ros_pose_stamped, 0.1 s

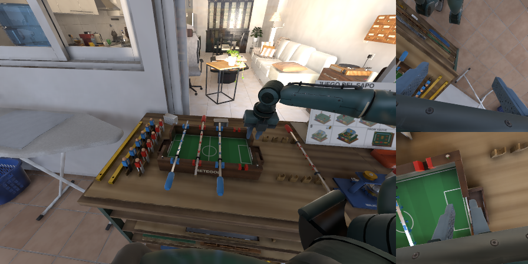R 452 -418 104, 18 -9 -98, -48 -88 0, 26. L 266 232 394, 0 0 -100, 0 100 0, 110. Base. Head -22 38. Camera 109 -32 483, 73 -30 -61, -37 -93 0
right_pose: {position: {x: 0.4518, y: -0.4182, z: 0.1044}, orientation: {x: 0.965, y: -0.244, z: 0.098, w: 0.024}}
right_gripper: {position: 0.0260}
left_pose: {position: {x: 0.2663, y: 0.2316, z: 0.3937}, orientation: {x: 0.000, y: 1.000, z: 0.000, w: 0.000}}
left_gripper: {position: 0.1100}
base: {forward: 0.0000, left: 0.0000, turn_left: 0.000}
head: {pan: -0.384, tilt: 0.661}

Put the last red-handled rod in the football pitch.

right_pose: {position: {x: 0.4257, y: -0.4670, z: 0.1016}, orientation: {x: 0.964, y: -0.244, z: 0.097, w: 0.026}}
base: {forward: -0.0002, left: 0.0001, turn_left: 0.000}
head: {pan: -0.382, tilt: 0.661}
